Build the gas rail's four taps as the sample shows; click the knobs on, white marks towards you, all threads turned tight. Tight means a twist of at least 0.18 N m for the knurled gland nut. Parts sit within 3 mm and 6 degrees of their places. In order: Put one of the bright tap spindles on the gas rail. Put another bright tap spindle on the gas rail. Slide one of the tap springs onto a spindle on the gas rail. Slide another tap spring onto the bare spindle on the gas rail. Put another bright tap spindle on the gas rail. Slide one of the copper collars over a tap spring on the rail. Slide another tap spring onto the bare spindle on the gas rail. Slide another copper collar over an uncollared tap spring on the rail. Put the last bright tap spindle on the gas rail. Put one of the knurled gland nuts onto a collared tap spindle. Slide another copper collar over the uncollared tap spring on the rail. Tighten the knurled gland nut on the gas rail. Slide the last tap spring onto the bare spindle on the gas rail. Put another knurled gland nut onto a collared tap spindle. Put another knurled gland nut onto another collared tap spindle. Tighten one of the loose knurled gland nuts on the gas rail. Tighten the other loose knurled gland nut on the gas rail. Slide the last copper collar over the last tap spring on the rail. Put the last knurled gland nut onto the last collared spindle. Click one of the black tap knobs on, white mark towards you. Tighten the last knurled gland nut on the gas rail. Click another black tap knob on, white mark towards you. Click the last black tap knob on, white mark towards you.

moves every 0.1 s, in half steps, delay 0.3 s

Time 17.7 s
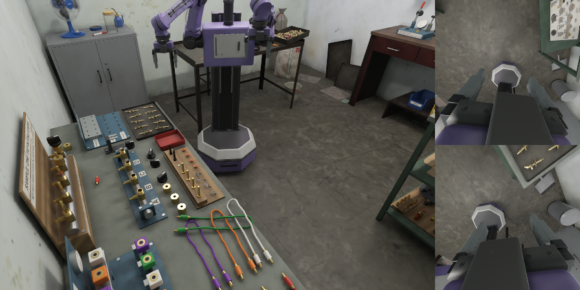C537 R431628595500600500400500493094e473553664 L546605563500600500400500493094e566579639

hold
R500494500 L500494500e500494500
R500482500e500482500 L500482500e500482500
R500464500e500464500 L500464500e500466500
R500446500e500452502 L500446500e496462496
R500434502e500444504 L500434500e491468489
R500436502e500444504 L500434500e491464489
R500442500e500444502 L500442500e495456493
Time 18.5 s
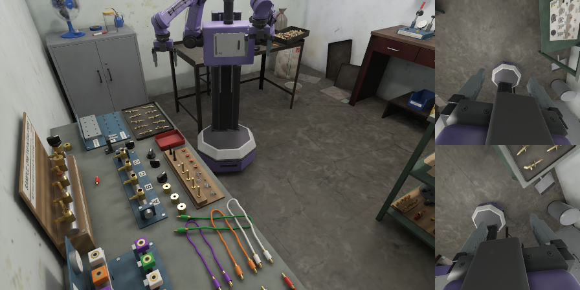C537 R431626594500600500400500493094e473551664 L546602563500600500400500493094e566577639

R500450500e500446498 L500448500e502440502
R500460500e500450496 L500462500e509426511
hold
hold
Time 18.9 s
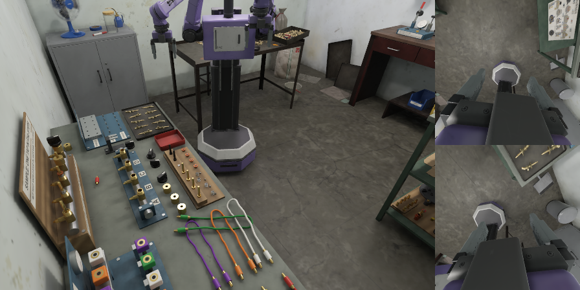C537 R431615595500600500400500493094e473541664 L546591563500600500400500493094e565570637

L500498500
hold
hold
hold
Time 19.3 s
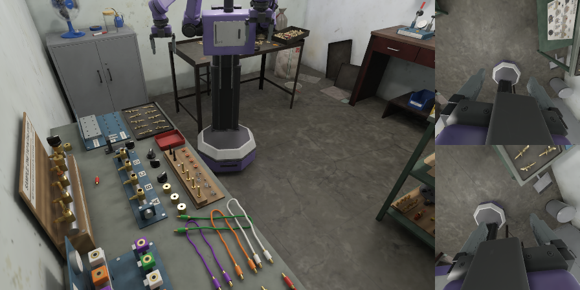C537 R431610595500600500400500493094e473535664 L546587563500600500400500493094e566561639

hold
B502500504
B508500516
R502500498 B516500532
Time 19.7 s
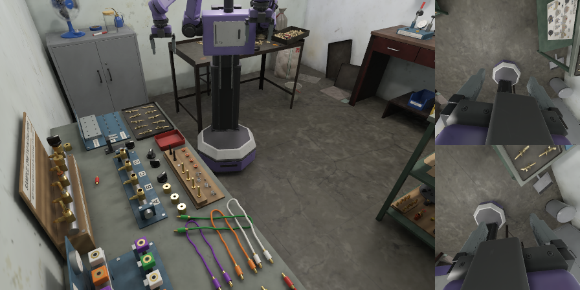C537 R430610594500600500400500493094e473535664 L546586562500600500400500493094e566561639

L507504495 B524501547
R509502491 B531502559
L510504497 B535502567
R506500497 B537502571
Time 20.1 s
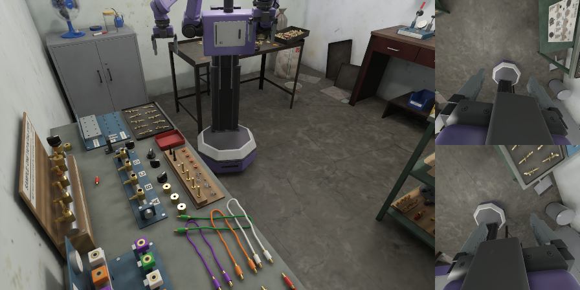C537 R435610589500600499401500489094e476535659 L552586562500600499401500489094e569561638

B537502572
B536502570
B533502563
B527502553
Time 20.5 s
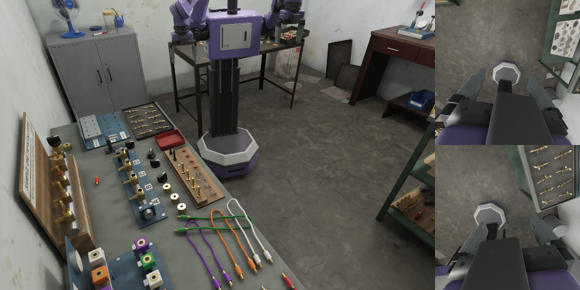C537 R464610561500600500405500470094e489535638 L584587557500600500405500470094e585560636

L498498502 B520501539
B512501522
R491496507 L490494503 B506500508
R489498505 B507500500
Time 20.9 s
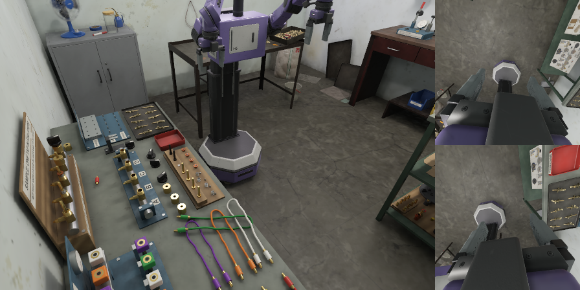C537 R496610539500600500412500453094e506535621 L615587558500600500412500452094e600560637

B515500499
B525500499
B535500500
B544500500
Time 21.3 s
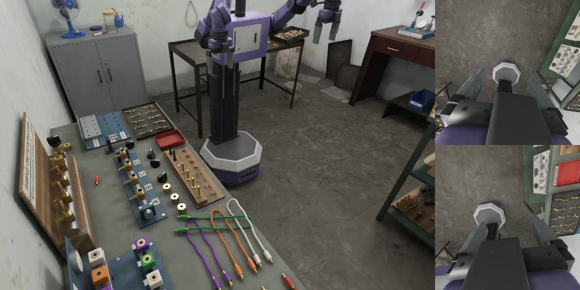C537 R503610536500600500414500449094e510535617 L620586559500600500414500449094e604561636

B552500500
B558500499
B562500500
B566500500
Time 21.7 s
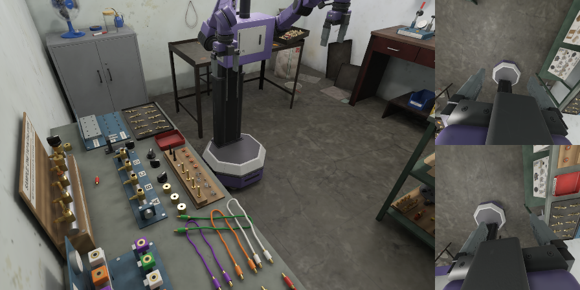C537 R510610524500600500414500449094e517535605 L628586547500600500414500449094e611561624

B569500500
B571500500
B570500500
B568500500
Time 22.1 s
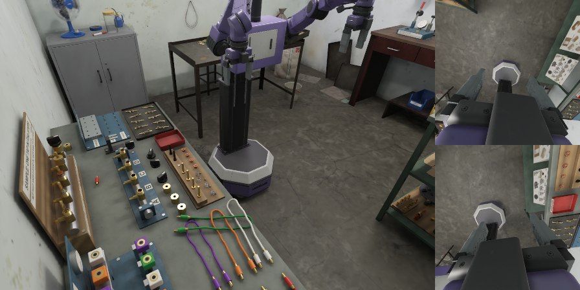C537 R523610502500600500414500449094e530535583 L640586525500600500414500449094e624561602

B565500500
B560500500
B554500500
B547500500
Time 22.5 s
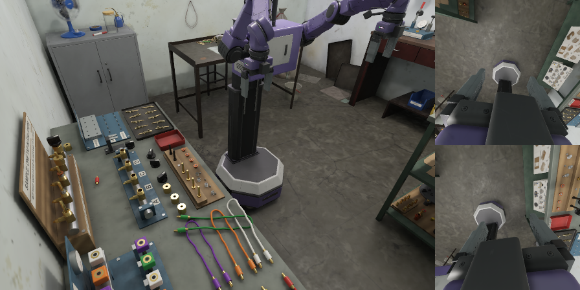C537 R538610475500600500414500449094e545535557 L656587499500600500414500449094e639561576

B539500500
B530500500
B520500500
B510500500
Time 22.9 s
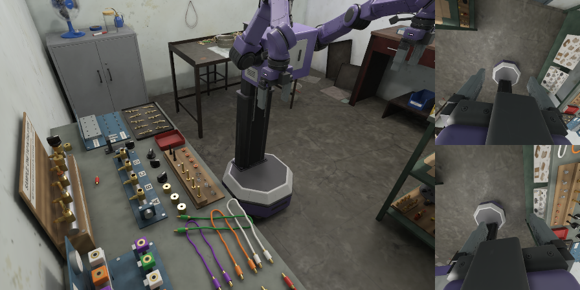C537 R550610455500600500414500449094e557535537 L668587478500600500414500449094e651561556

B504500498
B503500494
B506500487
B510500479
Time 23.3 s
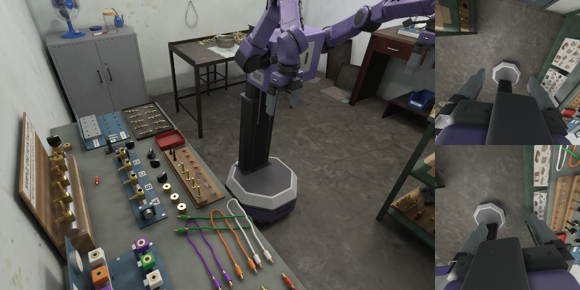C537 R555610447500600500414500449094e562535529 L673587470500600500414500449094e656561548

R501502494 L501504492 B515500472
R498502496 B518500465
B521499459
B524499452
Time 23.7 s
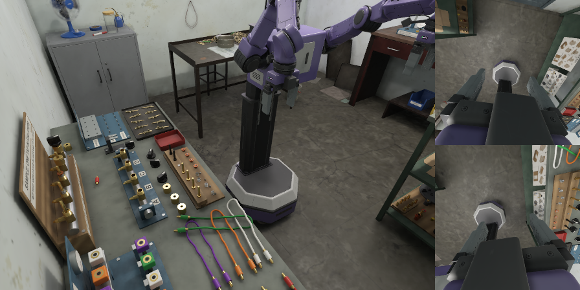C537 R551610447500600500412500452094e561535527 L669586466500600499412500452094e656561543

L496498502 B527499448
B529499443
R498502498 L498502498 B532498437
B535498431
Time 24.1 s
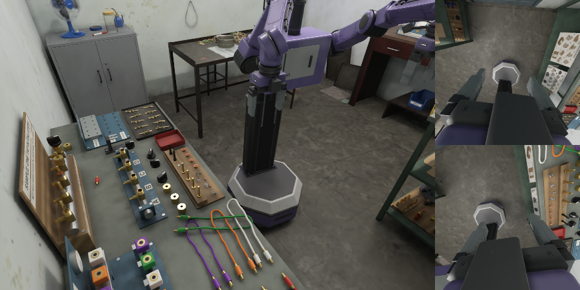C537 R538610443500600500407500463094e558535522 L658586448500600500407500463094e653561526

B537498428
B538497425
B540497421
L498498500 B542497419
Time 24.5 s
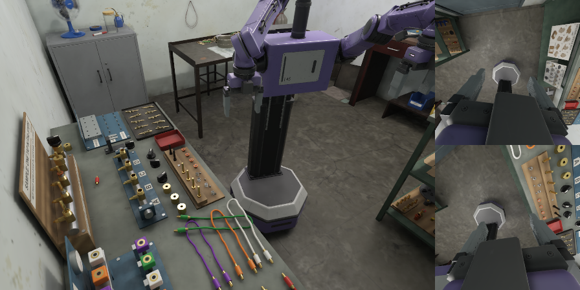C537 R518610440500600500402500480094e551535515 L637586423500600500402500480094e646561501

B543497417
R498500500 B544496414
B544496413
B544496414
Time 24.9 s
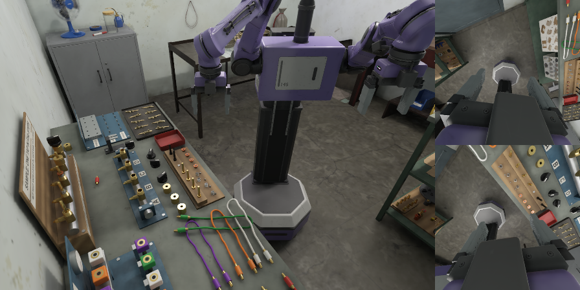C537 R492610443500600500400500503094e542535507 L604586399500600500400500503094e631561473

B544496416
B545496416
B544496417
R500500500 B543496418
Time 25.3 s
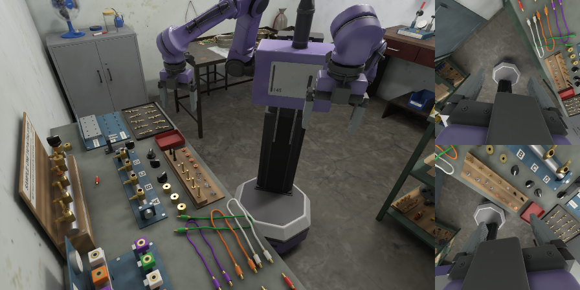C537 R464610452500600500404500529094e529535502 L561587381500600500404500528094e606562446

B541496421
B540497424
B538497427
B536497430
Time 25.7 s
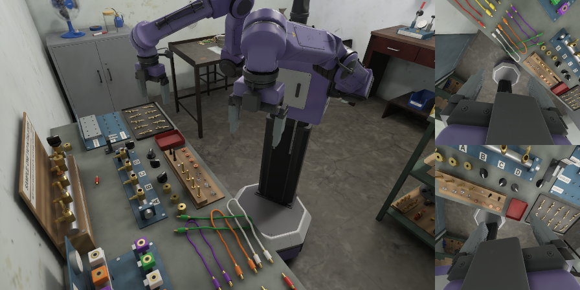C537 R441610468500600500414500552094e516535500 L517587375500600500414500552094e576562426

B534497434
B532497440
B529498445
B526498451
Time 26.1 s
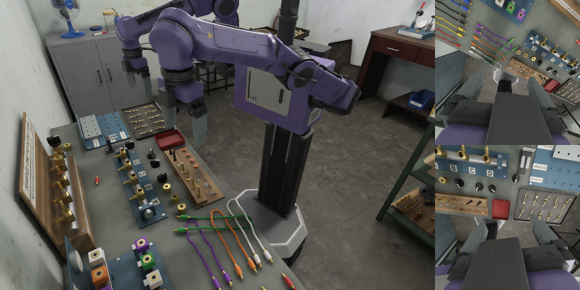C537 R424610487500600500428500569094e504535501 L477586379500600500428500569094e547562415

R502498498 L504498500 B523498457
B520498462
B516498468
B513499474
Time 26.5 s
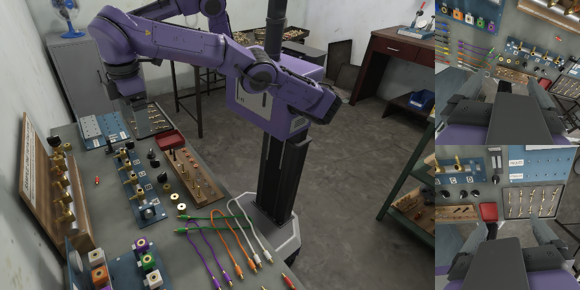C537 R414610503500600500441500581094e495535503 L448587388500600500441500581094e523562412

L504498498 B510499481
B507499487
R502498496
hold
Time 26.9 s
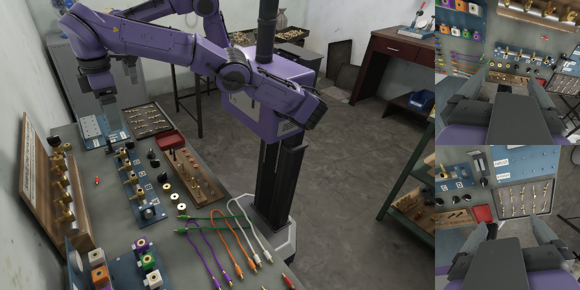C537 R409610513500600500449500586094e490535506 L432587395500600500449500586094e509562412

hold
hold
L500500500
hold
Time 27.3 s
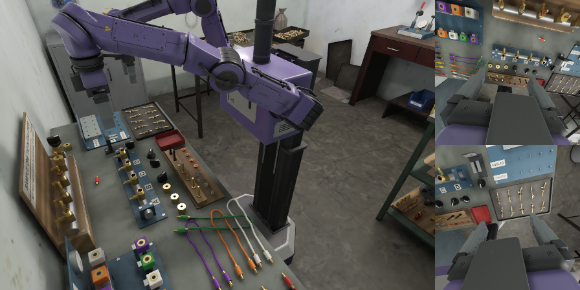C537 R408610514500600500451500587094e489535506 L429587396500600500451500587094e506561411

hold
hold
R502500500
hold
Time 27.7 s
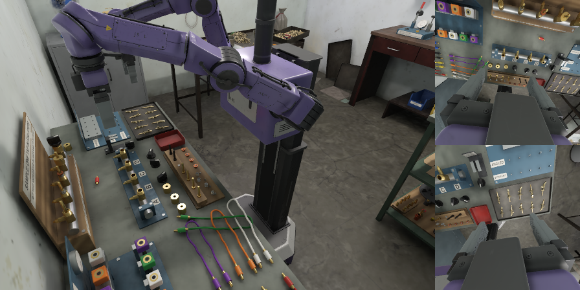C537 R408610515500600500451500587094e489535506 L429586397500600500451500587094e506561411

hold
hold
B500500500
L502504498500498500500
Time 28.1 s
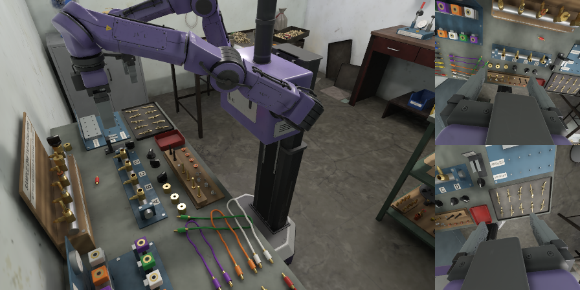C537 R408610515500600500451500587094e489535506 L429586397500600500451500587094e506561411

L505510492500496498500
L509520487502492496500
L516532482503488494500
L522544478503486492500e527476473
L528552479503486492500e534470467
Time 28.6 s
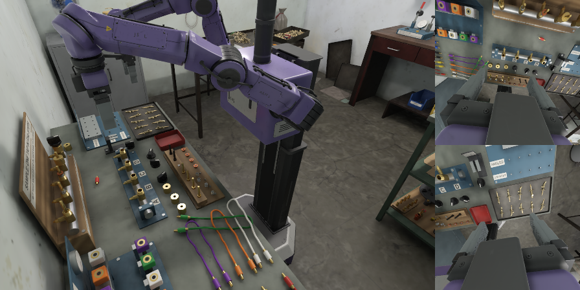C537 R408610515500600500451500587094e489535506 L429587396500600500450500587094e507560411

L536560482503486492500e540468462
L542564486501488494500e548464463
L549568495500492496500e552464461
L554570506e556464462
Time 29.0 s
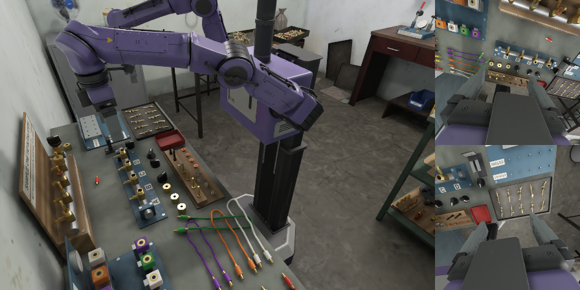C537 R408610515500600500451500587094e489535506 L433595393505600502443501582094e510556407

L559568516498502500500e560466462
L560566524498506502500e560468464
L561560532498510504500e558472468
L558554538497512506500e555478472
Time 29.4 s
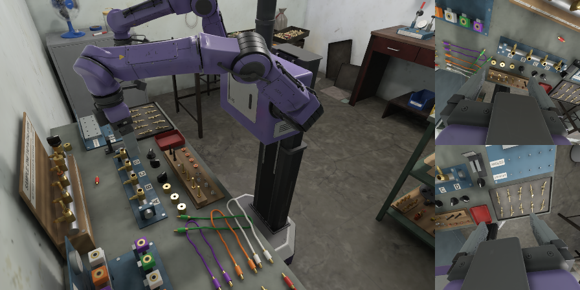C537 R408610515500600500451500587094e489535506 L441607392507600503439502579094e519550401

L554546542499514506500e551482475
L546538539499514508500e544488478
L537528534499514506500e536490482
L528520525499510506500
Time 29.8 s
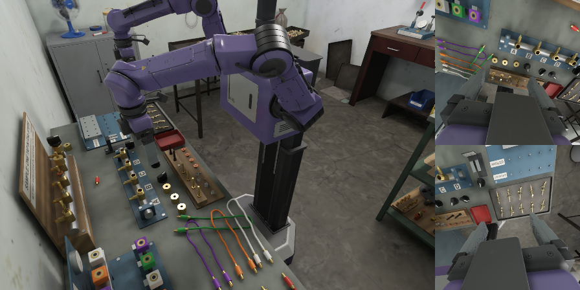C537 R408610515500600500451500587094e489535506 L451617397504600500444502583094e529545395

L518512516
L509506509
L504502504500502500500
hold
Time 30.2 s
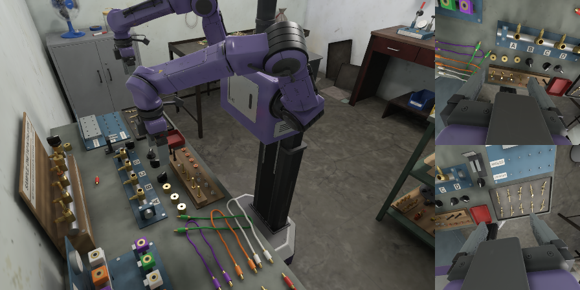C537 R408610515500600500451500587094e489535506 L457622403500600500450500587094e536543392

L500500500
hold
hold
R502502498
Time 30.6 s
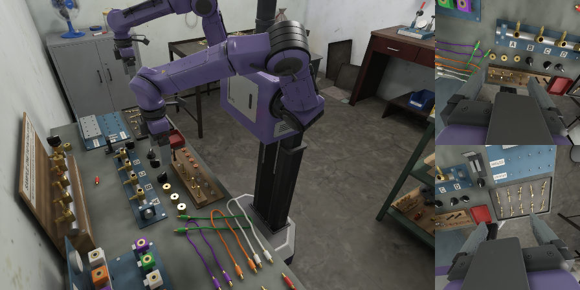C537 R408610515500600500451500587094e489535506 L458623403500600500451500587094e537543392

R505512494502500496500e494500503
R512530485505500488500e485500511
R519550472508500481500e472500519
R528566459513500475500e461502526
R538576446515498473500e452504533
R545578434519496474500e444506540
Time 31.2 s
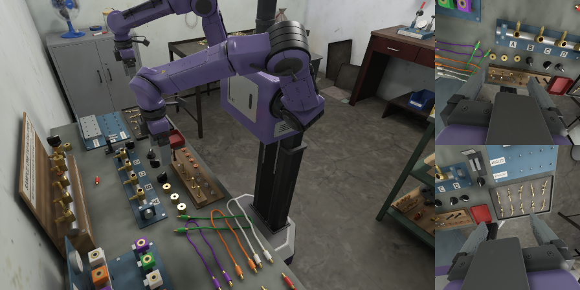C537 R409612514502600501451500587094e489535506 L458623403500600500451500587094e537543392

R548574423518494480500e439508548
R547562410515492488500e436512554
R542546400510492497500e436516558
R537526391503492506500e438520560
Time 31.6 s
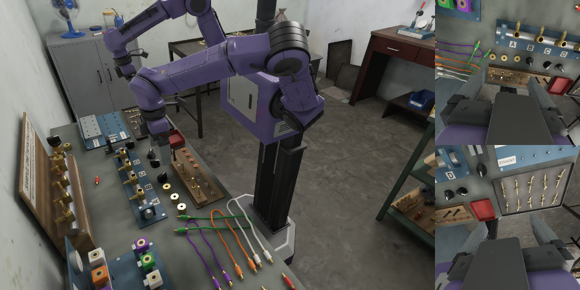C537 R415624506517598510450500587094e481535511 L458623403500600500451500587094e537543392

R530506386497494514500e442524560
R522486388488498519500e445524561
R513468395482502522500e452524557
R506456406477506524500e460524552
